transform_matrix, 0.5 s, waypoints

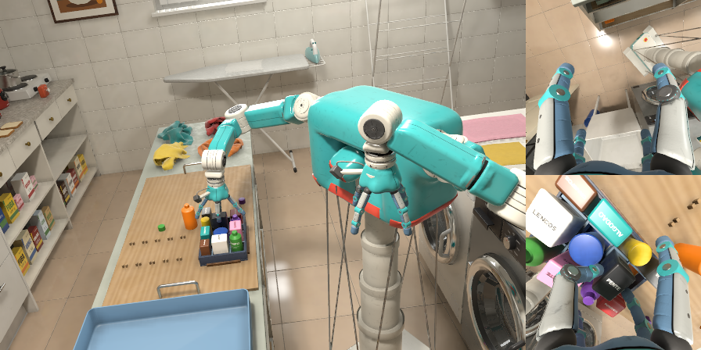R 395 -377 115, 7 -4 -100, -51 -86 -1, 39, tips 0 -27 123, 77 0 122, 0 26 123, -84 0 118. L 327 321 422, 0 0 -100, 0 -100 0, 126, tips 0 73 123, 73 0 123, 0 -73 123, -73 0 123. Base. Camera 935 913 996, -44 -76 -47, -83 55 -12
right matrix: 0.860 -0.505 0.074 0.395 -0.504 -0.863 -0.036 -0.377 0.082 -0.006 -0.997 0.115; gripper: 0.039; thumb: 0.000 -0.027 0.123; index: 0.077 0.000 0.122; middle: 0.000 0.026 0.123; ring: -0.084 0.000 0.118
left matrix: 1.000 0.000 -0.001 0.327 0.000 -1.000 0.000 0.321 -0.001 0.000 -1.000 0.422; gripper: 0.126; thumb: 0.000 0.073 0.123; index: 0.073 0.000 0.123; middle: 0.000 -0.073 0.123; ring: -0.073 0.000 0.123
base: 0.000 0.000 0.000

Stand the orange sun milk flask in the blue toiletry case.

right gripper: 0.044; thumb: 0.000 -0.028 0.123; index: 0.094 0.000 0.110; middle: 0.000 0.029 0.123; ring: -0.093 0.000 0.112
left matrix: 1.000 0.000 -0.002 0.328 0.000 -1.000 0.000 0.321 -0.002 0.000 -1.000 0.422
